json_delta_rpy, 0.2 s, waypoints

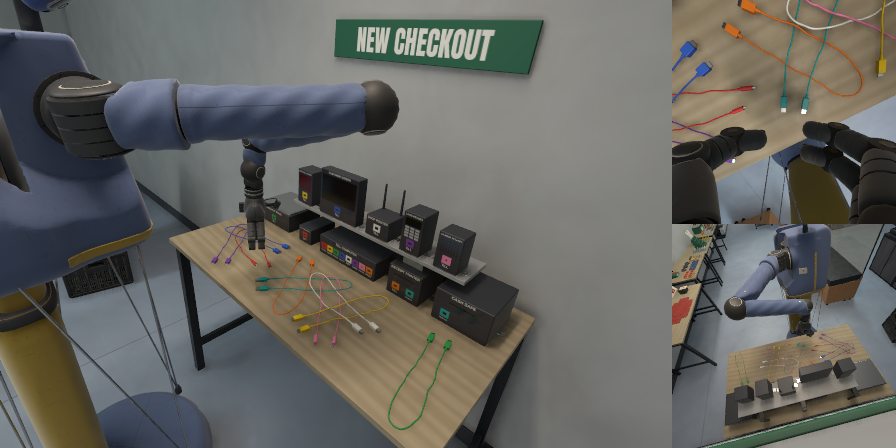R 487 -159 164, 1 0 -100, -57 -82 -1, 40, tips 0 -32 158, 15 31 160, -15 31 160. Base. Camera -145 -1050 787, 68 58 -45, 67 -74 6

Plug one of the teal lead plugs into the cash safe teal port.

{"arm": {"position": {"x": -0.7, "y": 0.3, "z": -27.2}, "rotation": {"roll": 0.1, "pitch": -0.1, "yaw": 0.0}, "thumb": {"thumb_x": 0.0, "thumb_y": -0.2, "thumb_z": 0.1}, "index": {"index_x": 0.0, "index_y": 0.3, "index_z": 0.1}, "middle": {"middle_x": 0.0, "middle_y": 0.3, "middle_z": 0.1}}, "base": {"forward": -0.2, "left": 0.0, "turn_left": 0.0}}
